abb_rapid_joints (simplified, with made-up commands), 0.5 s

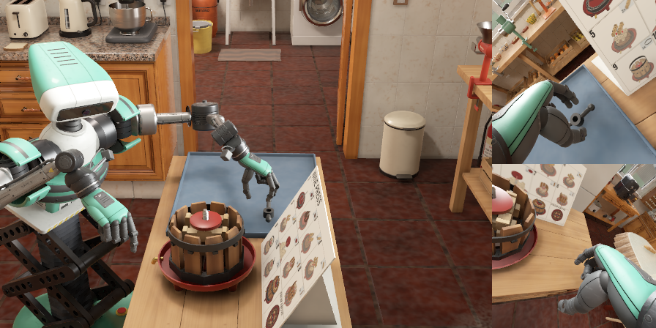R joints 115 70 -68 109 79 -87 37, 553 -297 214, 1 1 -100, 100 0 1, 51, tips 15 2 124, 15 92 125, 6 43 74, -10 40 66, -21 39 60. L joints 102 49 -73 99 54 -91 71, 637 221 103, 2 -3 -100, -91 -42 0, 46, tips 15 -17 124, 24 -77 125, 6 -78 125, -10 -40 66, -21 -39 60. Torso joints 125. Base. Camera 1422 -1146 1030, -46 76 -46, 86 52 0
T_ROB_R: MoveAbsJ [115.0,70.3,-68.2,108.7,79.4,-87.3,37.0], v10, fine, tool0;
T_ROB_R: g_MoveTo 50.8;
T_ROB_R: Set_thumb [14.6,2.0,124.5];
T_ROB_R: Set_index [14.7,92.2,125.1];
T_ROB_R: Set_middle [6.0,43.4,74.0];
T_ROB_R: Set_ring [-9.5,40.5,66.0];
T_ROB_R: Set_little [-21.1,39.0,59.8];
T_ROB_L: MoveAbsJ [102.5,48.9,-73.1,99.5,54.3,-90.7,71.0], v10, fine, tool0;
T_ROB_L: g_MoveTo 45.6;
T_ROB_L: Set_thumb [15.3,-16.7,124.2];
T_ROB_L: Set_index [23.5,-77.0,125.3];
T_ROB_L: Set_middle [6.0,-77.5,124.8];
T_ROB_L: Set_ring [-9.7,-40.3,66.2];
T_ROB_L: Set_little [-21.2,-39.1,59.8];
Set_torso [125.4];
Set_base [0.0,0.0,0.0];

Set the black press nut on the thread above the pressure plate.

T_ROB_R: MoveAbsJ [115.1,70.4,-68.1,108.7,79.6,-87.7,36.4], v10, fine, tool0;
T_ROB_R: g_MoveTo 51.0;
T_ROB_R: Set_thumb [14.7,2.0,124.5];
T_ROB_R: Set_index [14.8,92.5,125.1];
T_ROB_R: Set_middle [6.0,43.4,73.2];
T_ROB_R: Set_little [-20.6,39.1,59.1];
T_ROB_L: MoveAbsJ [98.1,52.6,-74.5,97.7,50.7,-87.0,70.8], v150, fine, tool0;
T_ROB_L: g_MoveTo 43.8;
T_ROB_L: Set_thumb [14.5,-17.4,124.4];
T_ROB_L: Set_index [23.5,-75.8,125.2];
T_ROB_L: Set_middle [6.0,-76.8,125.7];
T_ROB_L: Set_ring [-9.8,-40.3,66.0];
T_ROB_L: Set_little [-21.3,-39.1,59.2];
Set_base [0.1,0.0,0.0];
